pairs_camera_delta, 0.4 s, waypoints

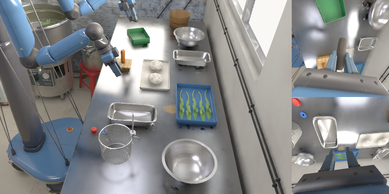R -130 -122 1324, 38 68 62, -9 -65 76, 36. L -80 -493 1774, 36 78 51, 91 -17 -37, 25. Base. Camera 1796, 4 -77 -64

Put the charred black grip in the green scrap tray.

R: position x=+0 y=+0 z=+0 | L: position x=+21 y=-15 z=+139 rotation rx=+24.3 ry=+9.3 rz=+12.0 grip=-25 | base forward=+0 left=+0 turn_left=+0.0
